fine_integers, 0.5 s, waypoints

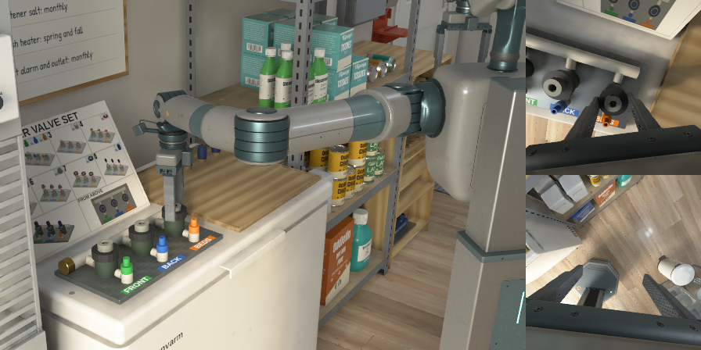R 504 -140 1162, 0 0 -100, 0 -100 0, 128. L 167 745 927, 0 0 -100, 93 -37 0, 59. Base. Camera -1382 915 1691, 89 -22 -40, -23 -97 4
50389,-14010,116225,31406,-13,-33,12800,16687,74466,92666,-25984,-17652,45,5888,0,0,0

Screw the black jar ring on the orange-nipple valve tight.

50351,-14011,116188,31415,-15,-42,12800,16668,74480,92619,-31403,-184,59,5521,7,-8,-3
